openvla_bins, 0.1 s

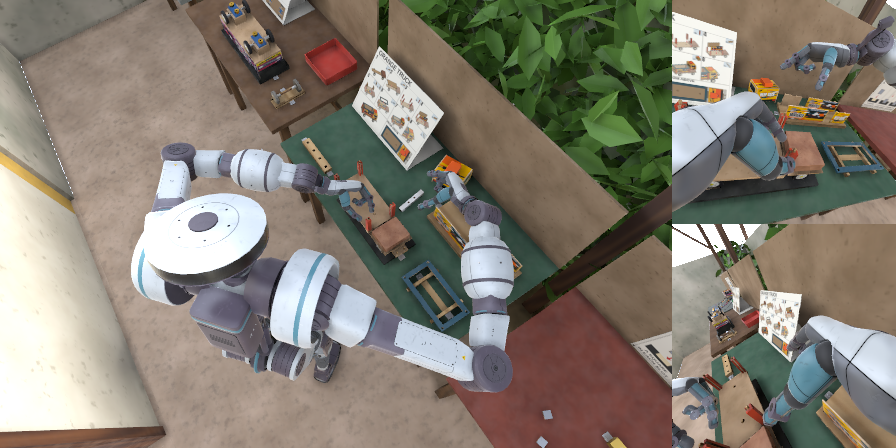R 317 -120 1493, -67 7 74, 30 -88 36, 79, tips 21 -10 153, 22 125 154, 8 54 93. L 103 -42 1556, 50 80 32, -80 57 -18, 18, tips 22 -31 153, 23 -85 155, 9 -54 92. Base. Camera 1574, -9 -41 -91

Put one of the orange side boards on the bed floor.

128 128 128 128 128 128 171 128 128 128 128 128 128 128 128 128 128 127 127 128 128 128 40 128 128 128 128 128 128 128 128 128 128 128 128
